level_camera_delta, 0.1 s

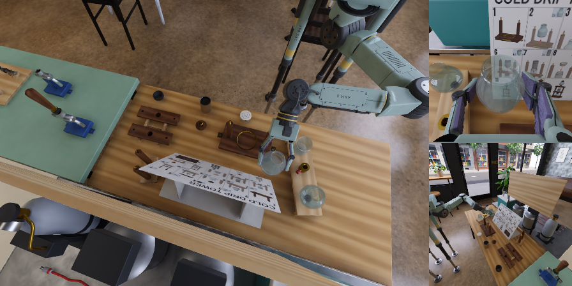R 179 677 207, -22 60 -77, -96 1 28, 79. Base. Camera 843, -3 92 39, 100 3 0

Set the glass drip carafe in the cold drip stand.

R492493517500500500492 B500500500
